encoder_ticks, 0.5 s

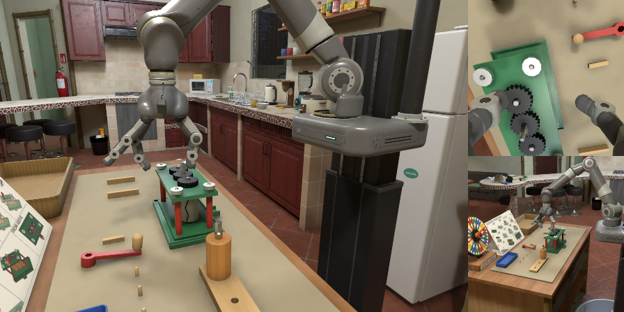R joints 39 32 44 108 -44 59 24, 575 -29 214, 1 1 -100, 94 -35 1, 82, tips 0 -58 176, 30 125 157, 0 47 178, -30 125 157. Torso joints 853. Base. Camera 754 646 412, -46 -85 -26, -88 47 0
2487,2414,2548,3280,1548,2717,2321,82,0,-58,176,30,125,157,0,47,178,-30,125,157,853,0,0,2048

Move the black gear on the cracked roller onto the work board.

2579,2358,2605,3387,1560,2673,2160,65,0,-50,176,30,124,158,0,40,178,-30,124,158,853,0,0,2048
